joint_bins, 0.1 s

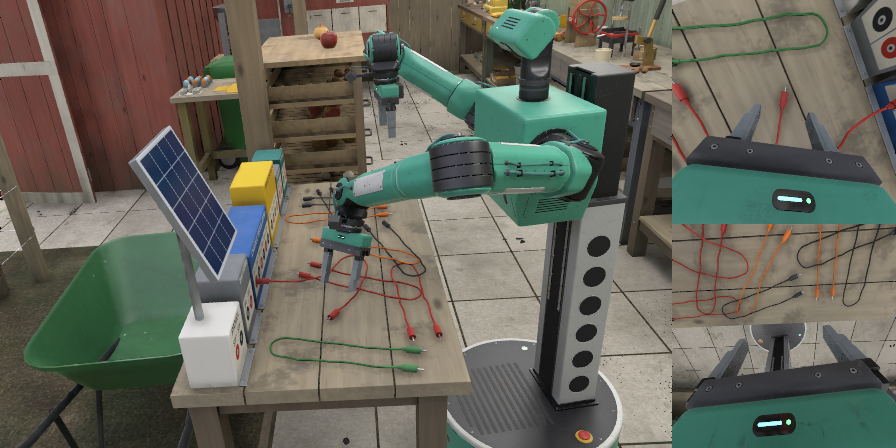R joints 123 40 -87 120 -56 98 -97, 403 -132 1171, 0 0 -100, 0 -100 0, 110. L joints 113 34 -124 110 78 -78 125, 600 226 921, 28 32 -90, 76 -65 1, 66. Torso joints 584. Base. Camera 687 1338 1610, -7 -90 -44, -99 12 -8

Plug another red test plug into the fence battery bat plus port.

128 128 128 128 128 128 128 255 128 128 128 128 128 128 128 154 128 128 128 128
